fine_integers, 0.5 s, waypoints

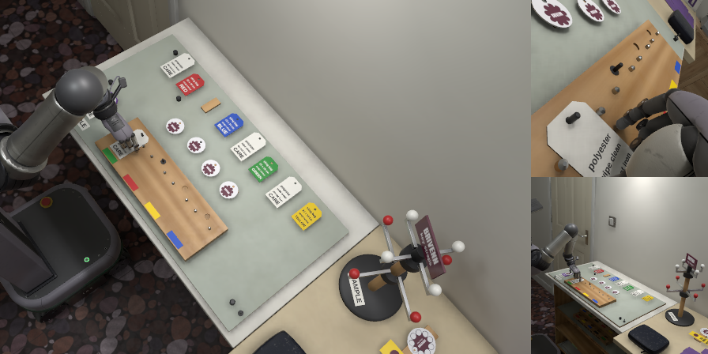R 360 -145 47, 8 -1 -100, 0 -100 1, 38, tips 12 5 104, 12 74 105, 5 37 60, -8 34 53. Base. Camera 117 -827 1314, 35 26 -90, 76 -64 11
36012,-14472,4662,31311,-71,1185,3812,1216,455,10426,1226,7396,10513,534,3660,6001,-828,3376,5328,0,0,0

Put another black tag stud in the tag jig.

34843,-12089,7769,31305,-77,1048,4205,1220,172,10423,1226,7676,10513,534,3658,6209,-828,3376,5528,0,-8,0
